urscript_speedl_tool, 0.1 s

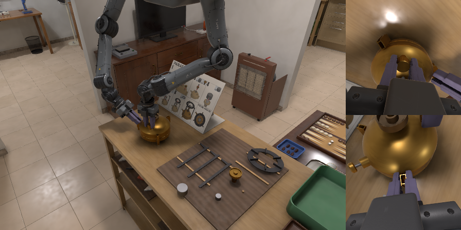R -211 789 1034, 68 71 -21, -30 0 -95, 12. L -136 746 945, 0 100 -1, -91 0 42, 26. Base. Camera 854, -1 59 81, 100 2 0

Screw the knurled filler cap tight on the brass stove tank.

speedl(in_tool([0.000, 0.000, 0.000, 0.00, 0.00, 0.00]), a=5) # right
rq_move(255) # right
speedl(in_tool([0.004, -0.002, 0.001, 0.01, 0.04, 2.01]), a=5) # left
rq_move(255) # left
set_base([0.000, 0.000, 0.00])
